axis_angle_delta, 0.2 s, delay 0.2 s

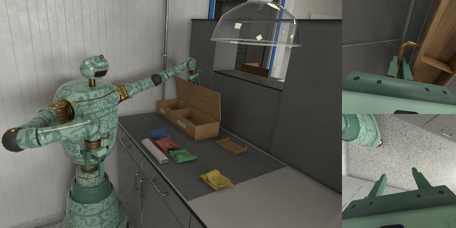R 425 -343 1039, -1 0 -100, 100 -1 -1, 68. L 418 777 1205, 23 38 -90, -47 -76 -45, 10. Base. Camera 1125 -976 1644, -44 83 -34, 87 49 5

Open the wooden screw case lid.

right position: 0.0 0.1 0.1
left position: 0.1 0.3 -0.1; rotation: 0.10 -0.26 0.96 0.4; gripper: 2.5
base: 0.0 0.0 0.0
